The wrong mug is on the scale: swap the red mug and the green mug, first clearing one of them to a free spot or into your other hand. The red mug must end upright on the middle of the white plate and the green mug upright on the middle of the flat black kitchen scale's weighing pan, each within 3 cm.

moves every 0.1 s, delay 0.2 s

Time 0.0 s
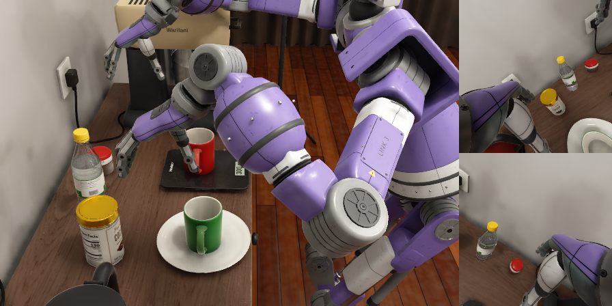C534 R449624516500600500400500506096t515488623i521606624m504606625r487607622e509595579 L471628429500600500600500494096t515512623i521394624m504394625r487393622e541619383

hold
Re501492502
Re503477503
Re505470504
Re507467504
Re506468501
Re508467498
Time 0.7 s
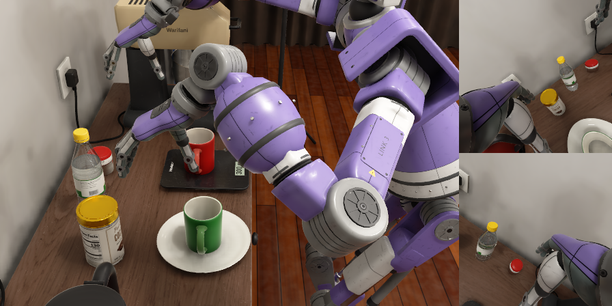C534 R449625516500600500400500506096t515488623i521606624m504606625r487607622e511584580 L471628429500600500600500494096t515512623i521394624m504394625r487393622e541619383

Re509466496
Re509468493
Re509470491
Re511468489
Re509473487
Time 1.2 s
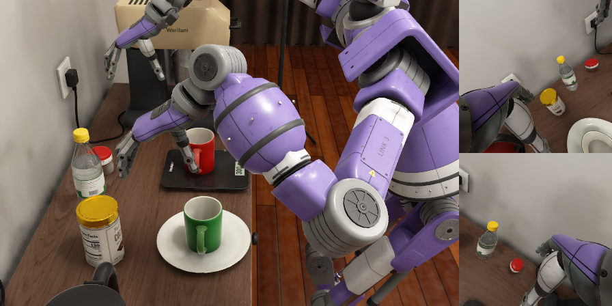C534 R449624516500600500400500506096t515488623i521606624m504606625r487607622e516566577 L471628429500600500600500494096t515512623i521394624m504394625r487393622e541619383

hold
hold
hold
R509508500500502500500 L504507505500501500500
R519516498500504500500e499506506 L510516509500503500500
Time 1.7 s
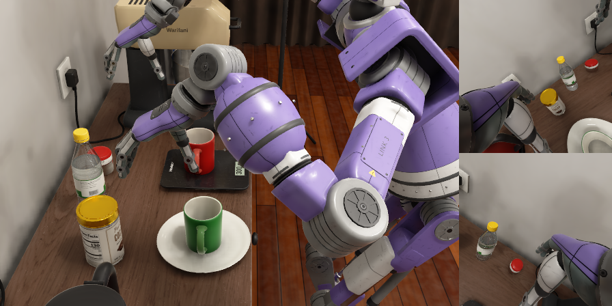C534 R449624516500600500400500506096t515488623i521606624m504606625r487607622e518559574 L471628429500600500600500494096t515512623i521394624m504394625r487393622e541619383

R526522497500506500500e497508504 L514522512500505500500
R530527497500508500500 L515526516500507500500
R534530496500510500500 L517529517500509500500
R534530496500511500500 L518530517500510500500
R535530496500511499500 L518530517500510500500
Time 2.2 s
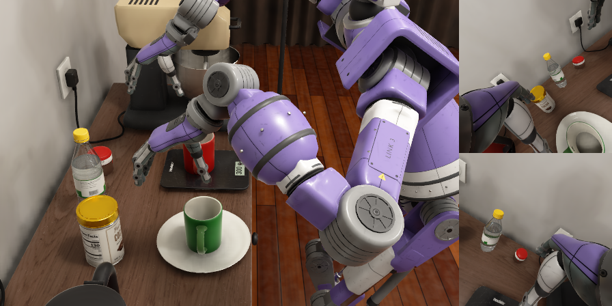C534 R463637514500600500402500519096t515488623i521606624m504606625r487607622e517562575 L478640436500600500599500483096t515512623i521394624m504394625r487393622e549622381

R533529496500511499500 L516528517501509500500
R529527497500509499500 L515525515501507499500
R525523497501507500500e492506484 L513521512500506500500
R520518498501505500500e494504486 L510517510500504500500
R516514497500503500500 L508515508500503500500
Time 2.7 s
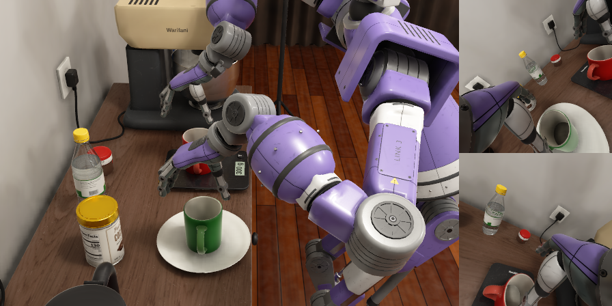C534 R480652512500600500407500537096t515488623i521606624m504606625r487607622e512566567 L487654445500600500595500468096t515512623i521394624m504394625r487393622e556624379

R509508499 L504509505
R503503500 L501502501
hold
L500500500
R500501500 L500502500
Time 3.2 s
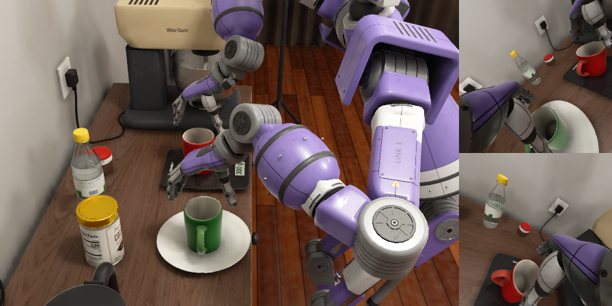C534 R485656511500600500408500539096t515488623i521606624m504606625r487607622e511567565 L489658447500600500594500466096t515512623i521394624m504394625r487393622e557625379

R500510500 L500511500
R501520500 L500520500
R501525500 L500524499
R500524500t500502501i500498501m500497500r500497500 L500522500t500498501i500502501m500503500r500503500
R500520500t500508501i500492501m500492500r500492500 L501519500t500492501i500508501m500508500r500508500
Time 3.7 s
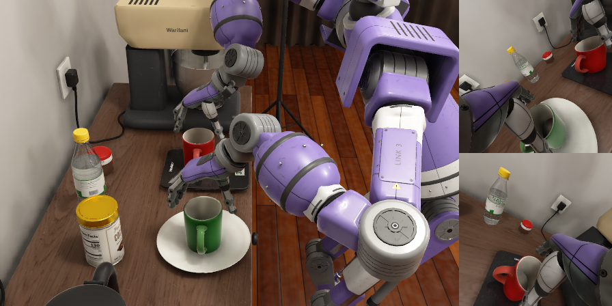C534 R485663511500600500408500539096t515488623i521606624m504606625r487607622e508572563 L489666447500600500594500466096t515512623i521394624m504394625r487393622e559628380

R500513500t500511501i500489501m500488500r500488500e496513499 L501514500t500489501i500511501m500512500r500512500
R501507500t500512500i500487500m500488500r500488500e497511502 L500507500t500488500i500513500m500512500r500512500
Rt500512500i500499500m500488500r500488500e499506501 L500503500t500488500i500511500m500512500r500512500
R500501500t500503500i500499500m500501500r500496500 Lt500497500i500501500m500501500r500505500
Rt500516501i500490501m500496500r500497500 Lt500487501i500504501m500501500
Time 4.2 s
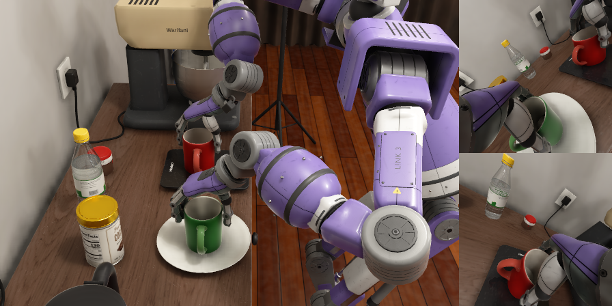C534 R485669511500600500408500539077t515501624i521593625m504593625r488593622e506578563 L490672447500600500594500466077t515499624i521408625m504407625r488407622e561630381

Rt501530498i499479500m500491499r500497500 Lt501473500i499513501m500505500
Rt502539494i499476499m500487499r500497500 Lt502464496i499520500m500510499
Lt502466496i499521500m500511499
Rt502538494m501487499r500499500 Lt502464495i499524499m501514499r500503500
Ri499476499
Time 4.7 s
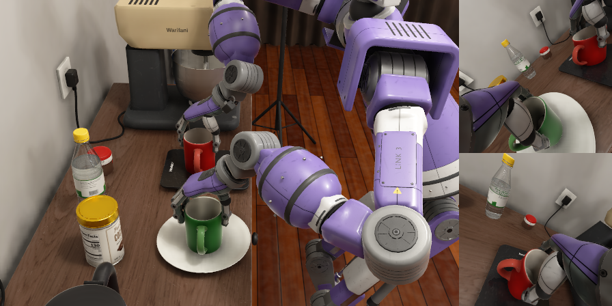C534 R485669511500600500408500539070t515506625i521591626m504591625r488587622e506578563 L490672447500600500594500466071t515494625i521408626m504407625r488410622e561630381

L500500500t502465494
R499495501 L500497500t502464494r500505500
R497486501 L500491500
R490477503 L499484503
R479472507500498500500 L500480508
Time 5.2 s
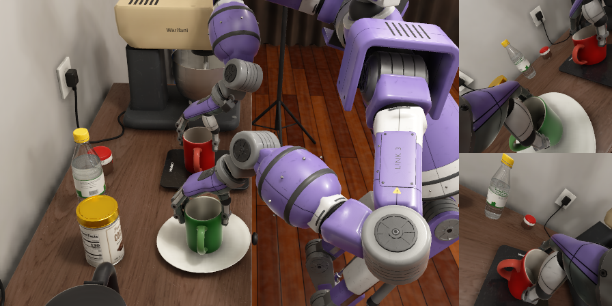C534 R484667511500600500408500539070t515506625i521591626m504591625r488586622e507577564 L490671447500600500594500466071t516494625i521409626m504408625r487413622e561629380

R469473511500495500500 L499480516500502500500
R460476514500492500500 L497483525500503500500
R457478515500490500500e510492519 L497489532500503500500
R457479515500489500500e509494517 L497495533500504500500
R456478516499489501500e508496515 L498498532500504500500
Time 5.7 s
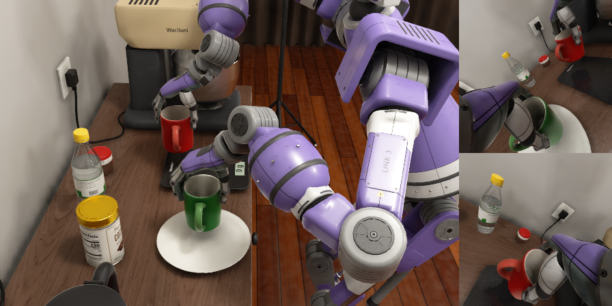C534 R467654518501600500404501529070t515506625i521591626m504591625r488586622e512570574 L489662457500600500593500463071t516494625i521409626m504408625r487413622e550637387

R459480515499490501500 L498499529500503500500
R463482513500491501500 L498499526500502500500t500464494m500514499r501505500
R467484511500493500500 L498499522500502500500
R472486510500495500500 L499500519
R480489507500498501500 L499500514
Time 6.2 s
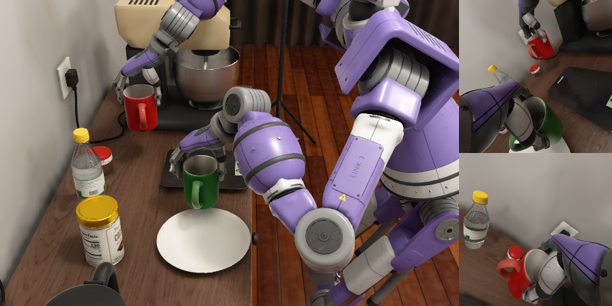C534 R445644526501600500401501511070t515506625i521591626m504591625r488586622e515570579 L488662473500600500590500457071t516494625i521409626m504408625r487414622e538645400

R487492505 L499499510r501503500
R495497502
hold
hold
hold
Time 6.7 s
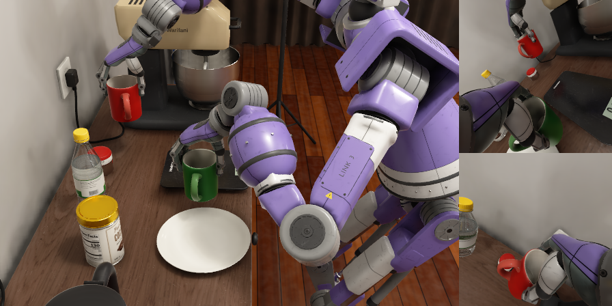C534 R439641528500600500400500509070t515506625i521591626m504591625r488586622e514571578 L487662477500600500590500457071t515494625i521409626m504408625r487414622e535647404

L499499513500501500500
L498499527500503500500
Rt503537494m500487499 L497499538500504500500
L496499544500505500500
L497499545500505500500
L497499542500504501500
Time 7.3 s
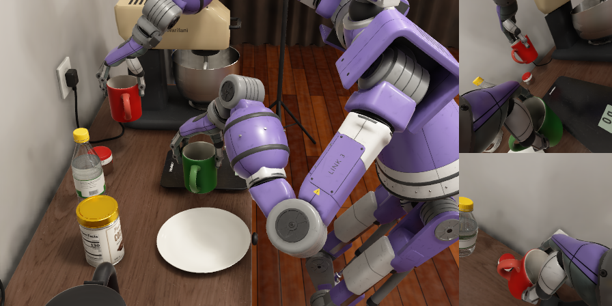C534 R439641528500600500400500509070t515506625i521591626m504591625r488586622e514570578 L487662490501600500588500453071t515494625i521409626m504408625r487414622e527651418

L497502538
L497505530500501500500
L499510520
L499513512
L500513505
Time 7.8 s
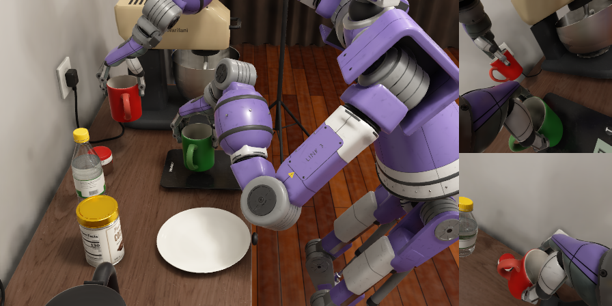C534 R439641528500600500400500509070t515506625i521591626m504591625r488586622e514570578 L485664510500600499586499449071t515494625i521409626m504408625r487414622e521653434

L501510502t500472497i499517499m501510499r500503500
L500506500t500491500i500506500m500503500r500501500
L500502500t500501500i500499500m500499500r500499500
L500502499t500501500i500498500m500498500r500498500
Lt500501500i500498500m500498500r500497500
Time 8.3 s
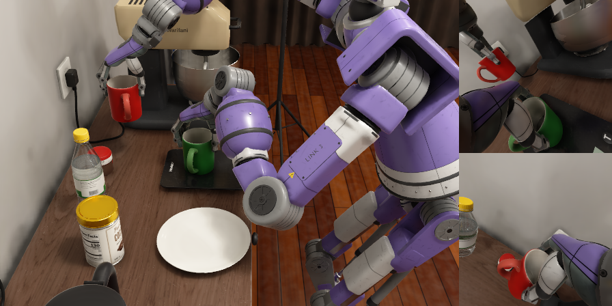C534 R439641528500600500400500509070t515506625i521591626m504591625r488586622e514570578 L485669512500600500586500448072t515496625i521409625m504408625r487414622e523654434

Lt500501500i500498500m500497500r500497500
Lt500506500i500494500m500495500r500493500
Lt500512499i500492500m500490500r500489500
L500493500t500513498i500493500m500490500r500487500
L500482500i500494499
